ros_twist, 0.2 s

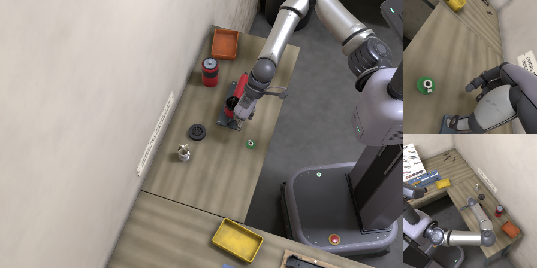R 440 -105 72, 0 3 -100, 73 69 2, 28, tips 13 11 105, 13 66 106, 5 36 62, -8 34 55. Camera 627 664 1480, -3 -47 -88, -99 11 -3

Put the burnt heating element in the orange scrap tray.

twist: {linear: {x: 0.043, y: -0.128, z: 0.096}, angular: {x: -0.03, y: -0.01, z: -0.70}}
gripper: {position: 0.024}
thumb: {thumb_x: 0.000, thumb_y: 0.005, thumb_z: 0.000}
index: {index_x: 0.000, index_y: -0.006, index_z: 0.000}
middle: {middle_x: 0.000, middle_y: 0.000, middle_z: 0.000}
ring: {ring_x: 0.000, ring_y: 0.000, ring_z: 0.000}
